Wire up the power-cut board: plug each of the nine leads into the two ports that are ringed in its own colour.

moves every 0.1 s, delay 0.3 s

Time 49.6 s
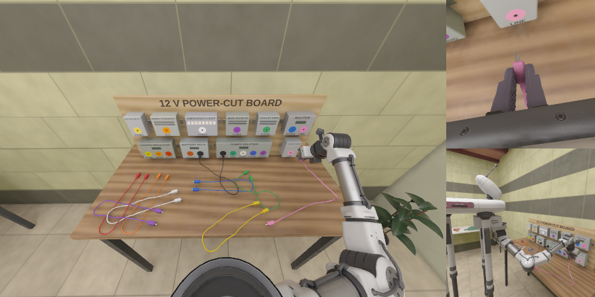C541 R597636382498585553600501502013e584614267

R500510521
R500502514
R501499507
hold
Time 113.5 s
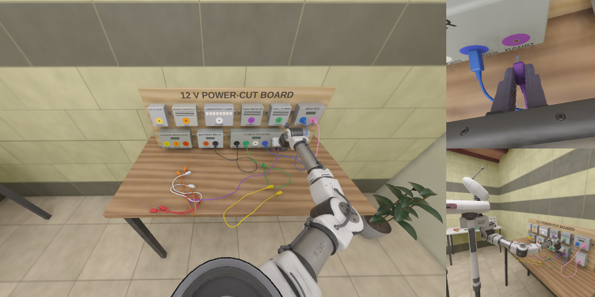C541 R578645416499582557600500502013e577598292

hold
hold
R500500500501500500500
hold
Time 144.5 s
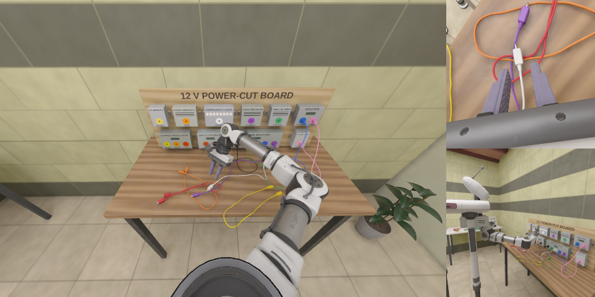C541 R488644360468587462424500565027e562596310

R498505497500500500497
R496509493
R495513489501501499500
R495515488502501498500
R495518490502501498500e505504494
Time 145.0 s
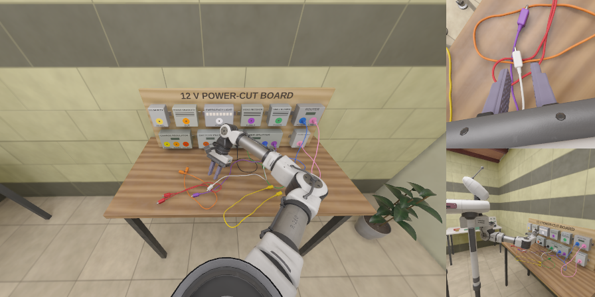C541 R488645359468587462424500565027e562597310

R496519493501501499500
R499519497
R500517498
R500512500
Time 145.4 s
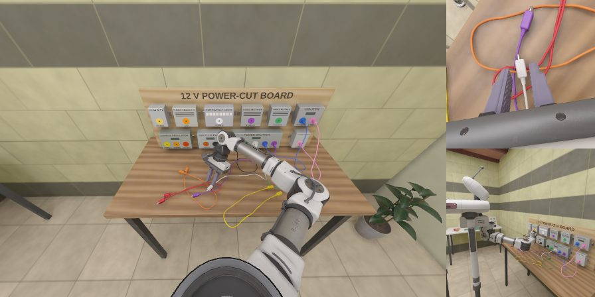C541 R486652355469588465425500566024e564600307

R500507500
R500503500
hold
R500500500501500500476
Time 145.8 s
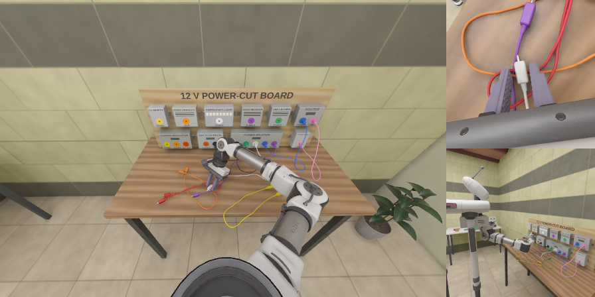C541 R485658354469588465425500566024e563603307

hold
hold
hold
hold
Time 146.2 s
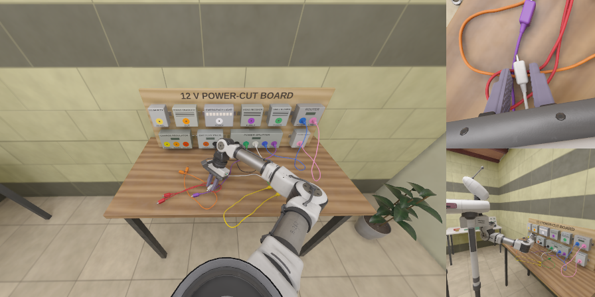C541 R485659354469589466425499566024e564603306

hold
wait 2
R500491500
R500481500499501499500
R500470503499505500500e504484501
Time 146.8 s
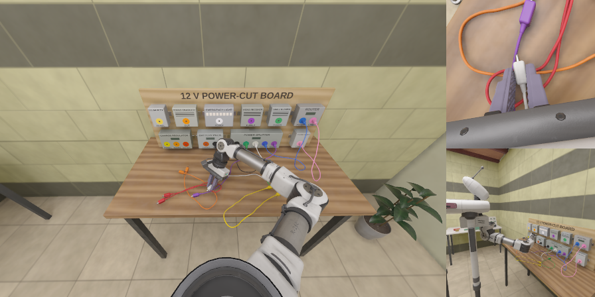C541 R485658354469589466425499566015e564603307

R500465506499511501500e507483498
R502468508499516501500e509485495
R502475508499518501500
R502480508500519501500
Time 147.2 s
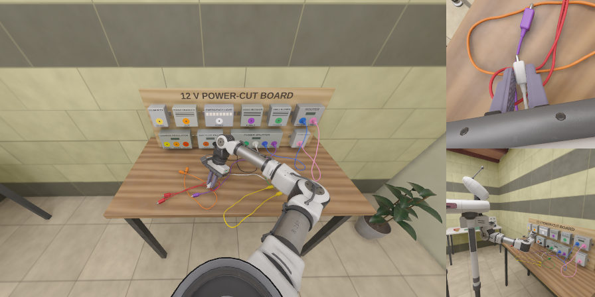C541 R486650355468589467428500570015e565597307

R502482509500519501500
R502483510499519501500
R502484510499519501500
R502484511500519501500e508492492
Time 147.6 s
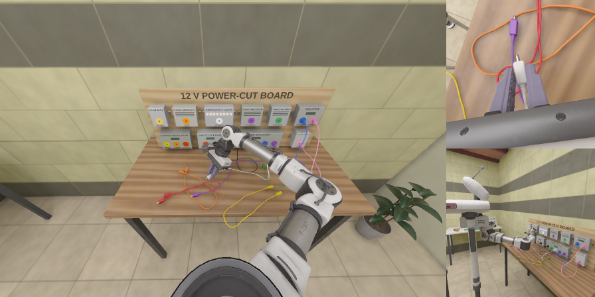C541 R486639358459588476449500586015e569594303

R503484512500520501500e508490492
R503485512500519501500e507490493
R502486512500519501500
R503486513500519501500
